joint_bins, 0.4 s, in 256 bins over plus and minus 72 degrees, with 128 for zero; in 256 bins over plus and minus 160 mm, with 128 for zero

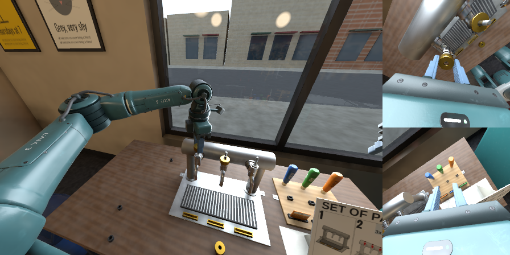R joints 125 72 -107 107 -101 84 54, 498 -404 380, 49 -18 -85, -34 -94 1, 31. L joints 99 27 -88 88 -83 95 2, 494 99 299, 2 0 -100, -87 -50 -2, 35. Torso joints 415. Base. Head 15 30. Camera 116 24 607, 83 23 -51, 26 -96 0

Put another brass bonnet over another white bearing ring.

128 128 128 128 128 128 128 72 124 129 126 130 125 124 129 57 128 128 128 128 128 128
